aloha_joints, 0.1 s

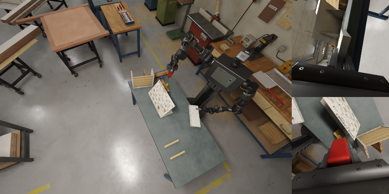R joints 143 41 -141 95 -77 36 -96, 505 -426 506, 0 0 -100, 72 -69 0, 42. L joints -4 23 -69 74 29 34 111, 317 46 8, 68 -73 0, 0 0 -100, 16. Torso joints 872. Base. Camera 1332 37 1575, -34 -34 -88, -75 66 4
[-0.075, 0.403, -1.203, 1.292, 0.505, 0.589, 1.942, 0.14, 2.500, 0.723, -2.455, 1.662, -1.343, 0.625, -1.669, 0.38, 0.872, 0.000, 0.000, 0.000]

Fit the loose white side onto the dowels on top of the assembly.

[-0.071, 0.432, -1.226, 1.361, 0.518, 0.543, 1.935, 0.00, 2.503, 0.722, -2.454, 1.663, -1.345, 0.627, -1.669, 0.29, 0.872, 0.000, 0.000, 0.000]
